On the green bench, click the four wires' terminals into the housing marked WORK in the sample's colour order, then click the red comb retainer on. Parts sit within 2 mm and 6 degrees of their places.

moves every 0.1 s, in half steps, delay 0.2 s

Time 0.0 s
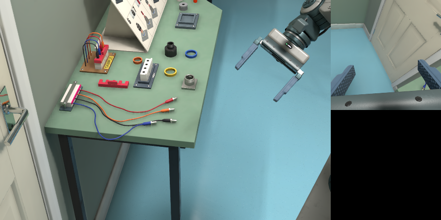C540 R550702516431553450428456553110e630634477

hold
B504500505
B514500518
B527501536
B540502554
R497502499 B550503566
B555504572
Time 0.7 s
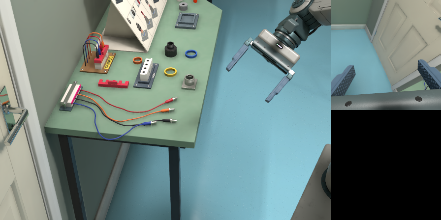C540 R539702514436553445424456547110e623634481

R497500499 B556504573
B553503569
B546503558
B536502546
B522501529
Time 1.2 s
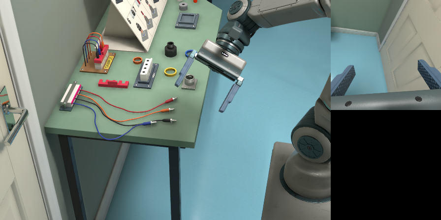C540 R510702502451553431414456527110e599634490

hold
R503500503
hold
hold
hold
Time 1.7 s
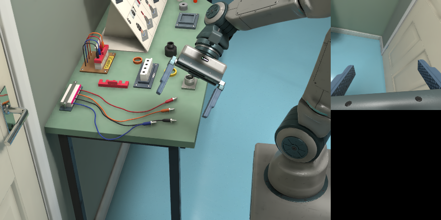C540 R505702499454553429413456523110e594634491

hold
R500504504501502497500 B500500500
R498508511502506493494
R498516522506512487500
R495522532508516480493
R493528539510522475500
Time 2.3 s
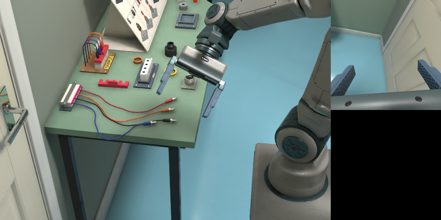C540 R504703500454555430412459525104e593634491

R493532543511524472494
R493534545511526472500
R492534548510526471493
R492534548510526471500
R491534546512526470494
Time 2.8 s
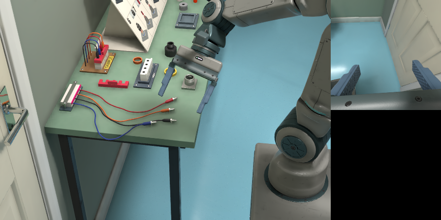C540 R503710510456570444412476540084e590633492

R493532545512528470500
R491532546512526470494
R491534546513526472500
R491534546513526472493
R493532545510526471500
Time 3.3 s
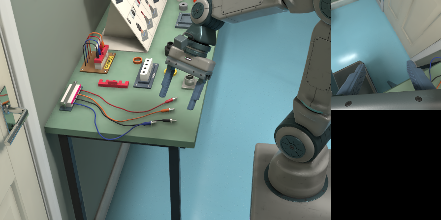C540 R501719522466585461419494558072e583632496

R491532546510526471494
R491534546510526471500
R491532544512526470494
R491532544512526470500
R491532544513526472493
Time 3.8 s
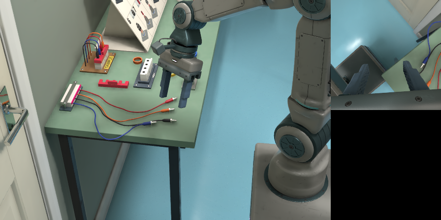C540 R499727533482595475434507575053e572632503

R491532544511526472500
R491532544510526471494
R491532544512526470500
R491532544512526470493
R491532544512526470500
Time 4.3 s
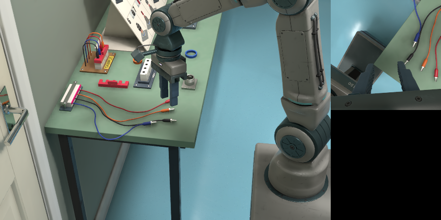C540 R496735544503599486455514588040e558635513

R488534543510526471491
R488534543511526472500
R489532540513526472500
R493534533512526470500
R493536522510526471500
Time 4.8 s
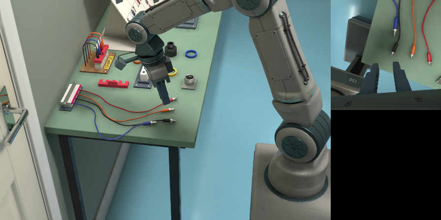C540 R494744555526596492480513597024e541643522

R496538512510526471500
R498540505511526472500
R498538501511522472500
R499532498509520478500
R499524498506514483500e468528512
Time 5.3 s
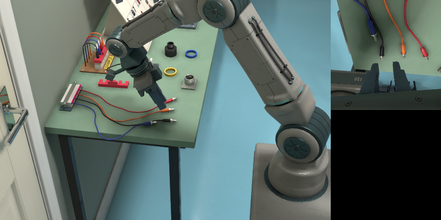C540 R492753560548587493506505600024e525654526

R500516500505510490500
hold
hold
hold
hold
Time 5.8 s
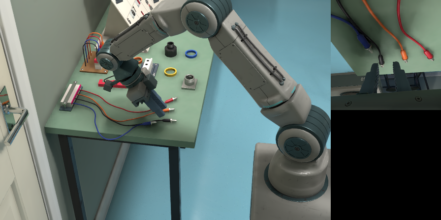C540 R492758559557582491515500599024e520658528

hold
R503500497
R506502493
R509506490
R508510488499500498500
R509516490
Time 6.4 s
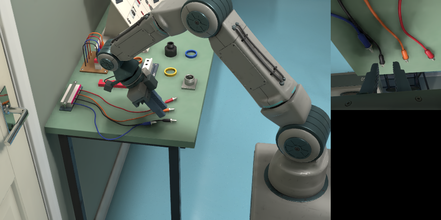C540 R493758559557582491515500599024e521657527

R507520491
R505520496
R501516497
R498512501
R500508500
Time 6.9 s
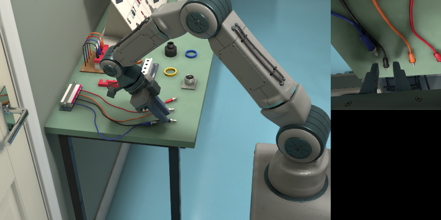C540 R495762557557581491515500599024e519658527

R500504500
hold
R500500500500500500476
hold
hold
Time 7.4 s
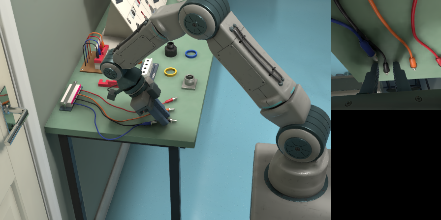C540 R495763557557582491515500599023e519659527

hold
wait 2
R500496500500498504500
R500490500497496510500
R500478500496494518500
R500470500495494526500
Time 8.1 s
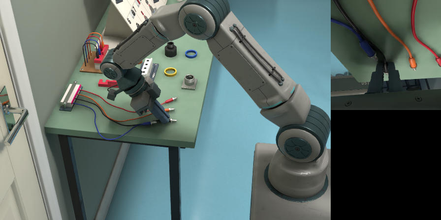C540 R495763557556582491514501599008e520657527

R498464505495492532500
R495462515494490536500
R489462528493488539500
R484464538491488540500
R481468546491488540500
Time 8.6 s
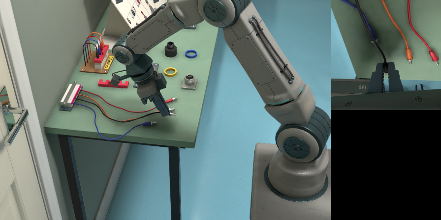C540 R494755558534594491506508600008e535647526

R478470551493488539500
R479470553493490539500
R479470553493490539500
R480472555491488540500
R482476554493488539500
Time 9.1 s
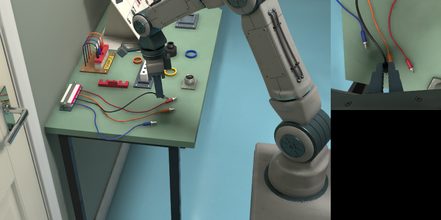C540 R489747570502599486492514599008e545643530

R485484552493488539500
R488490549493490539500
R492496548491490540500e533514549
R495500549491488540500
R499504548491488540500
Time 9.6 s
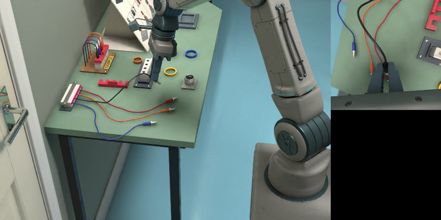C540 R485742583471594479477514596008e553645539

R498504546493488539500
R498506546493490539500
R499506548494488541500
R499508549492488541500
R499506548491488540500
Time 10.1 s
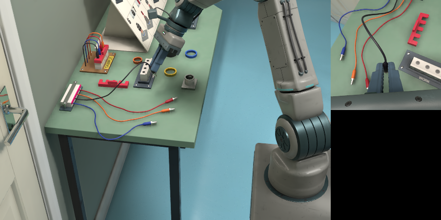C540 R485743595445578469464511593008e560652554

R499506543494490534500
R499504537494492530500
R499504526496494523500
R499504515497496514500
R498502507498498507500
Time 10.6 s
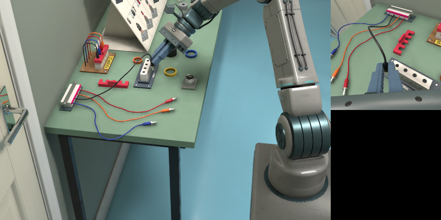C540 R484745606428556460453503588008e566664569

hold
hold
hold
R495498498
R489498498
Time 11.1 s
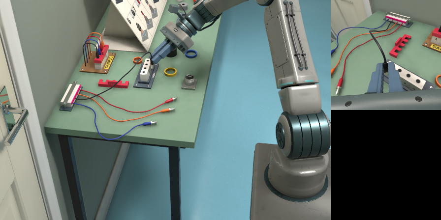C540 R484745608426552458452502588008e567666571

R478498498502500499500
R471498496
R471500496
R478504498
R489508500
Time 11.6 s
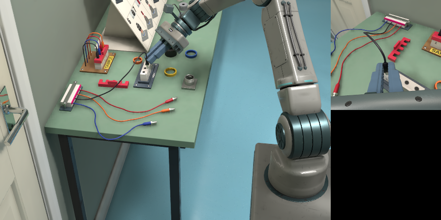C540 R479745607426553458452501588008e564666571

R496512500
R499514498
R500516500
R500516500
R500518500
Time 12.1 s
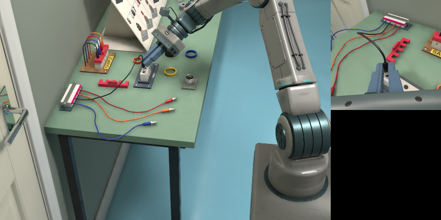C540 R477748607426553458452501588008e563668572

R500520500
R502522499
R502522499
R502522499
R500520500
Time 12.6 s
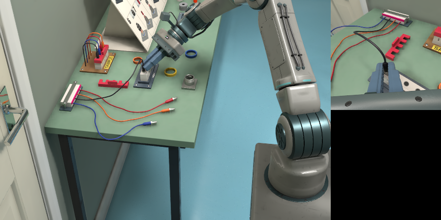C540 R477752607425552458452501588008e563670574

R500522500
hold
R500524500
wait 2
R500516500
R500510500
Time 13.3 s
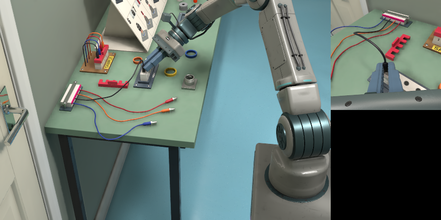C540 R477752607425551458452500588008e563671574

R500504500
R500498500
hold
hold
hold
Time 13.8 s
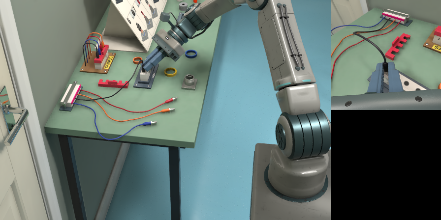C540 R477752607426553458452501588008e563670573

hold
R502496499500500500510
R502496499500500500508
hold
R500502500
R501500502
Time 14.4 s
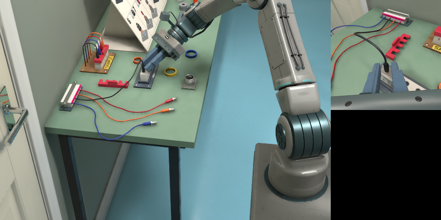C540 R478751607426553459452501588016e563670573

R505494502
R511488507501500497500e509492497
R518482508504502492500e508484488
R522480507506504483500
R521480499508504476500
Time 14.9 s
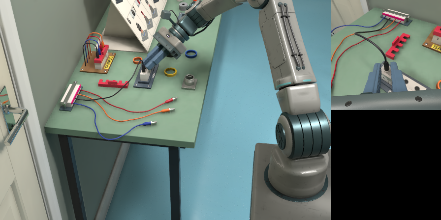C540 R480749608427555459452501588016e564668572

R516482486510504471500
R510488471511506466500
R505494456512506464500
R501498446512506464500
R500500442512506464500
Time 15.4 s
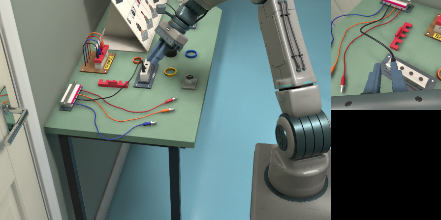C540 R483746603442575468457506590016e559657559

R499500441512508464500
R497500439511508462508
R497500439511506462500
R497500441514506463500
R498500439514506463500
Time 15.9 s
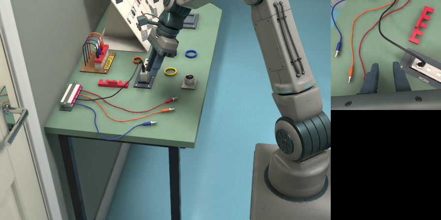C540 R483746589467592479465509593024e551648542

R497498439512506464500
R497500439511506462500
R497500441512506464500
R497500439512506464500
R495502442512508464500
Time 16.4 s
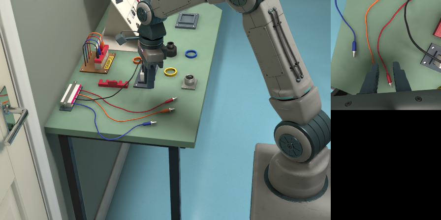C540 R482746573497600491473508596024e542645529

R497506446511508462500
R497512452511506462500e451518484
R497518458512506464500
R496526467512506464500
R496530472512508464500
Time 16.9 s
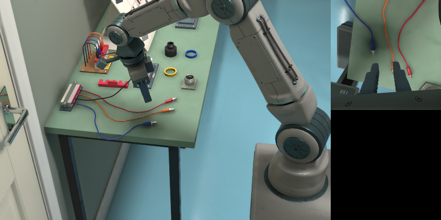C540 R481747560528596500481505598024e531648523

R497532475511506466500
R499530479510506471500
R499524485508504476500
R499516492504502483500
R500508494503502490500
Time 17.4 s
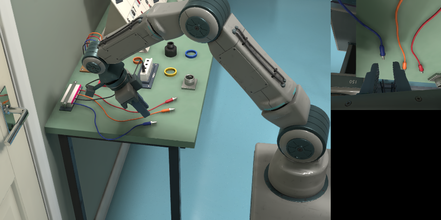C540 R480755555554584506488501599024e516658520

hold
R499500498500500500500
hold
hold
R500504500
R500510500
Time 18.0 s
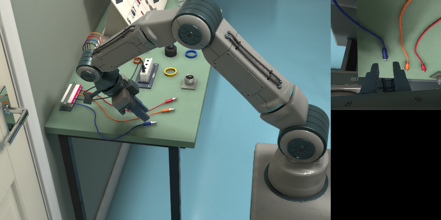C540 R480756554557582507488500599024e514660520

R500520500499498498500
R500526500
R500528500
R500524500
R500518500
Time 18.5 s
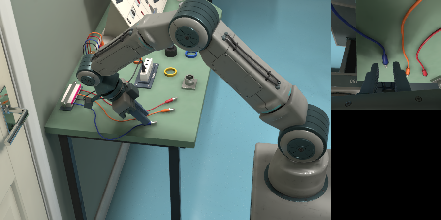C540 R480761554558581507487501599024e512663520

R500512500
hold
hold
R500500500500500500476
hold
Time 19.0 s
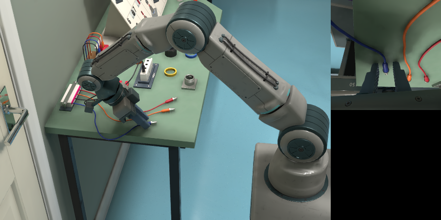C540 R480763554558581507487500599024e511664521

hold
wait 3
R500496500499498503500
R500490500498498507500
R502480499496498517500
R502472499492496524500
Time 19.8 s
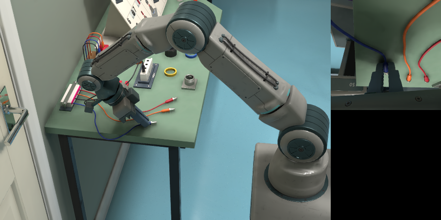C540 R480763554557582507487501599008e512663521

R502464506488494532500
R499462513488494536500
R498462524489494538500
R498462535489492538500
R498464546489492538500
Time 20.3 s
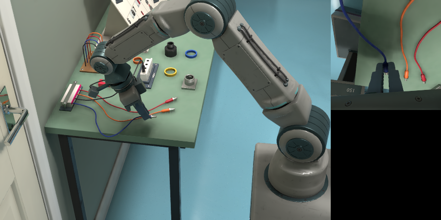C540 R480755555535594502482504598008e527651522

R498466552487494539500
R497470555486494537500e559482531
R497470555486494537500
R497468555489494538500
R499468554489492538500
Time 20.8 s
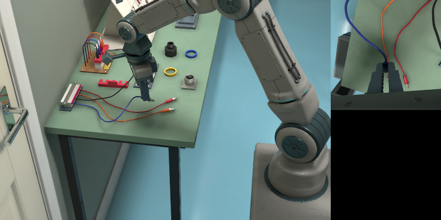C540 R480747567503600493474507596008e542645528

R499472556489492538500
R498478558487494539500
R501486559487494539500
R501490559487492539500
R502494561489492538500
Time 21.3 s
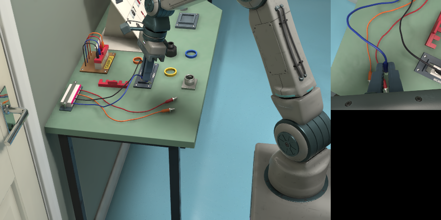C540 R479740581470594482466507594008e551645537

R502498561489494538500
R502498561487494539500
R502498561487492539500
R502498563487492539500
R502500561488494536500
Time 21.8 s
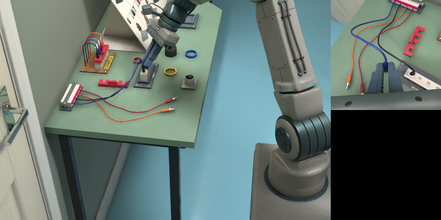C540 R480739597443577470458504591008e558652553

R501506553489494534500e530556570
R498512546492496529500e526556563
R495520532494498519500
R492522520496498512500
R492520507
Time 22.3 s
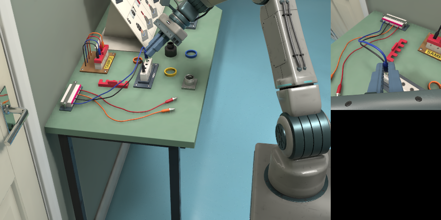C540 R480740611426555461453499588008e564665570

R495516504
hold
hold
R500500500
hold
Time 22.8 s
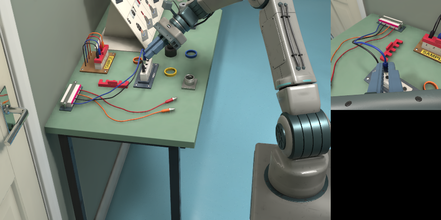C540 R479744612425552460452499588008e563669572

hold
R500502500
R500506500
R500512500
R500516500500498500500
R500518500
R500520500
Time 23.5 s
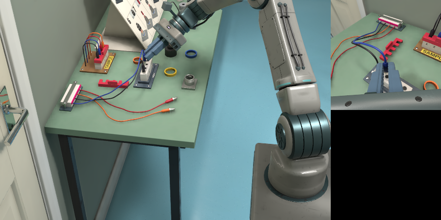C540 R479746612425552460452499588008e563670573

R500522500
R499522498
R500520500
R500520500
R500522500
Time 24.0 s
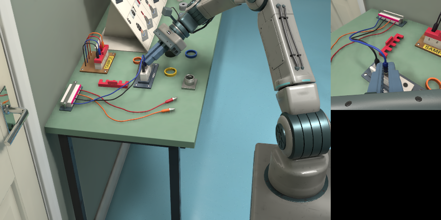C540 R479751612425552459451498587008e563672575

R500522500
hold
R500518500
R500512500
R500506500
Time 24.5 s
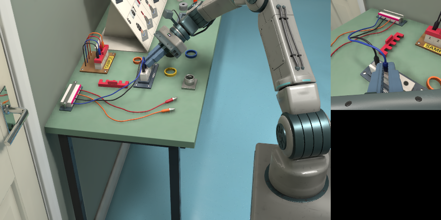C540 R479752612424550459451498587008e563674576

R500500500
R500498500
hold
hold
hold
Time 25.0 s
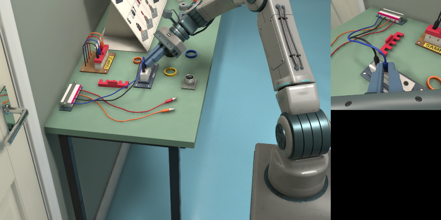C540 R478752612425552459451499587008e563673575

R500496500500500500510
R500496500500500500508
hold
hold
hold
R505496502
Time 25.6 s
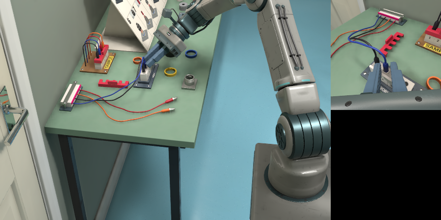C540 R479751612425552459451499587016e563672575

R510492505
R516486509504500494500
R521480509508500486500
R522478507512500476500
R523482500515500471500
R521486488518500468500
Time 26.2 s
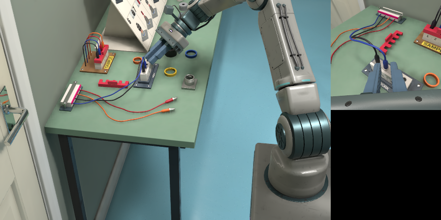C540 R482748614428558461451498587016e562668571

R521490475519502465500
R518496463520502463500
R518500457520500463508
R517500455520500463500
R517500455520500463500
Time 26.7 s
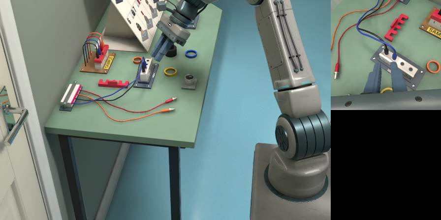C540 R487746609448581473452499588021e556655557

R517500453520500463500
R517500453518500463500
R517500453518500463500
R517500453520500463500
R517500453520500463500
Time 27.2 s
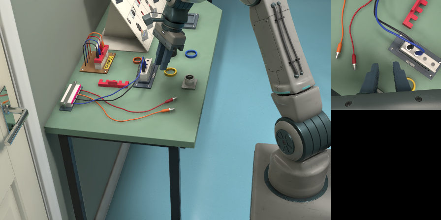C540 R491746597477596488452500588024e550647540

R515502454520500463500
R514506458518502463500
R510510464520502463500
R509516473520500463500
R507522478520500463500e454516485
